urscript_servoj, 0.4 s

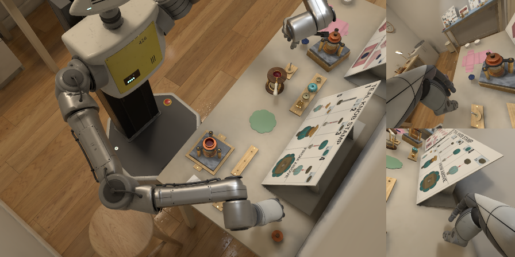R joints 75 36 -58 72 89 -62 -17, 785 -73 80, -2 0 -100, 47 88 -1, 14, tips 15 29 134, 16 72 135, 7 47 80, -11 44 71. L joints 115 86 -123 102 -81 105 -21, 453 473 161, 0 0 -100, 68 -74 0, 18, tips 16 -33 135, 25 -68 135, 7 -68 135, -11 -43 72. Torso joints 607. Base. Camera 888 -371 1301, -36 26 -89, 71 70 -8
servoj([1.3030, 0.6336, -1.0063, 1.2518, 1.5577, -1.0860, -0.2884]) # right
rq_move(220) # right
set_thumb([0.015, 0.029, 0.134]) # right
set_index([0.016, 0.072, 0.135]) # right
set_middle([0.007, 0.047, 0.080]) # right
set_ring([-0.011, 0.044, 0.071]) # right
servoj([2.0060, 1.5073, -2.1406, 1.7815, -1.4149, 1.8409, -0.3692]) # left
rq_move(210) # left
set_thumb([0.016, -0.033, 0.135]) # left
set_index([0.025, -0.068, 0.135]) # left
set_middle([0.007, -0.068, 0.135]) # left
set_ring([-0.011, -0.043, 0.072]) # left
set_torso([0.607])
set_base([0.000, 0.000, 0.0000])

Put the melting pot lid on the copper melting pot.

servoj([1.3590, 0.5211, -1.0521, 0.9671, 1.4814, -1.0014, -0.2049]) # right
set_middle([0.007, 0.048, 0.080]) # right
servoj([2.0087, 1.5085, -2.1400, 1.7822, -1.4137, 1.8440, -0.3696]) # left
set_ring([-0.011, -0.043, 0.071]) # left
set_torso([0.605])
set_base([0.000, 0.000, -0.0001])
